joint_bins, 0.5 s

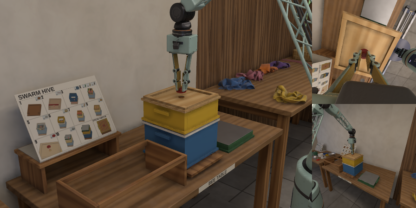R joints 0 24 104 0 53 79, 734 -5 385, 0 0 -100, -98 -18 0, 20. Torso joints 85. Base. Camera -290 1264 874, 64 -69 -34, -73 -68 -1

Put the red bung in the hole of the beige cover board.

129 132 133 130 119 126 0 128 128 128 128
